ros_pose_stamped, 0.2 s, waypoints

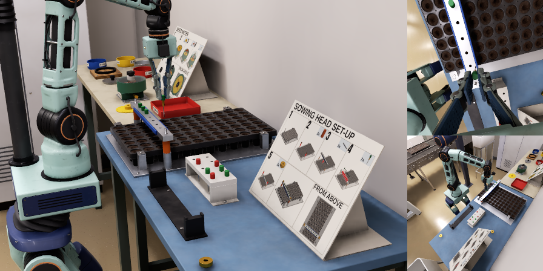R 377 189 1119, 0 0 -100, 100 1 0, 13. Base. Camera -147 -1669 1656, 31 89 -34, 94 -35 -4
pose: {position: {x: 0.3773, y: 0.1887, z: 1.1192}, orientation: {x: 0.704, y: 0.710, z: 0.001, w: 0.001}}
gripper: {position: 0.0127}
base: {forward: 0.0000, left: 0.0000, turn_left: 0.000}

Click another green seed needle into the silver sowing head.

pose: {position: {x: 0.3707, y: 0.2380, z: 1.1265}, orientation: {x: 0.704, y: 0.711, z: 0.003, w: -0.001}}
gripper: {position: 0.0000}
base: {forward: -0.0001, left: -0.0001, turn_left: 0.000}
